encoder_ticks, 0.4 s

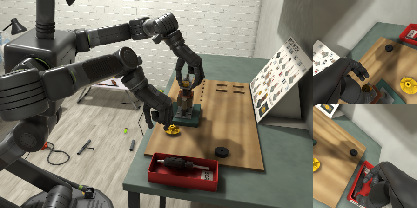R joints 142 66 -121 128 -107 75 -106, 456 -282 134, 0 0 -100, 98 -20 0, 17, tips 15 24 125, 15 70 125, 6 43 74, -10 40 66, -21 39 59. L joints 108 14 -79 86 72 -79 47, 561 -53 181, 0 0 -100, -90 44 1, 33, tips 20 -22 125, 23 -69 125, 6 -69 125, -10 -40 66, -22 -39 59. Torso joints 192. Base. Camera 453 -1084 601, 0 90 -44, 100 1 2
3661,2795,668,3505,827,2901,843,17,15,24,125,15,70,125,6,43,74,-10,40,66,-21,39,59,3274,2210,1155,3022,2862,1155,2577,33,20,-22,125,23,-69,125,6,-69,125,-10,-40,66,-22,-39,59,192,0,0,2048

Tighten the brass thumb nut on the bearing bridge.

3661,2798,668,3505,827,2901,841,17,15,24,124,15,70,125,6,43,74,-10,40,66,-21,40,59,3268,2237,1160,3020,2862,1160,2550,29,13,-26,124,23,-69,125,7,-69,125,-10,-40,66,-21,-40,59,192,0,0,2048
